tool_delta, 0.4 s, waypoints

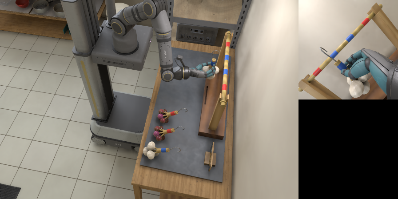R 296 974 879, 78 -6 62, 62 1 -78, 11, tips 13 27 104, 18 50 105, 3 52 105. Base. Camera 1219, 0 82 57, 100 0 0

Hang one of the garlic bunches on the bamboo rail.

R499512510497500498489t503519493i499489496m500494497 B500500500
